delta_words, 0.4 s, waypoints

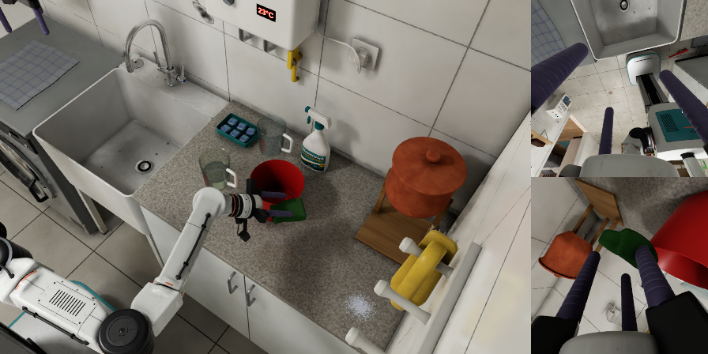R 55 1141 710, 82 50 26, -49 86 -9, 57. L -705 841 1178, 0 100 0, 82 0 -58, 116. Camera 1344, 0 81 59, 100 0 0

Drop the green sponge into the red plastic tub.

R left 23 down 1 away 96 tipaway 0 close 1 L down 1 away 1 tipaway 0
